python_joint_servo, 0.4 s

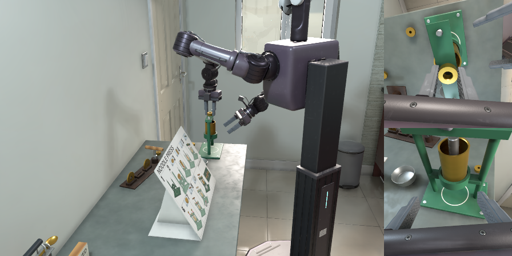R joints 80 24 -128 114 9 -31 -100, 381 124 138, 36 74 -57, 90 -44 0, 93. L joints 117 43 -125 115 -68 11 -81, 435 197 220, 0 0 -100, -85 -52 0, 29. Torso joints 852. Base. Camera -1018 1196 809, 80 -49 -36, -53 -85 -3
right.servo_j([1.396, 0.414, -2.233, 1.992, 0.156, -0.537, -1.744])
right.gripper.move(0.093)
left.servo_j([2.046, 0.752, -2.188, 2.003, -1.181, 0.192, -1.409])
left.gripper.move(0.029)
torso.move(0.852)
base.move(0.000, 0.000, 0.000)

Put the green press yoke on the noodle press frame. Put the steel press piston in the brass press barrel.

right.servo_j([1.397, 0.414, -2.232, 1.991, 0.154, -0.536, -1.743])
left.servo_j([2.042, 0.751, -2.189, 2.001, -1.178, 0.191, -1.410])
left.gripper.move(0.042)
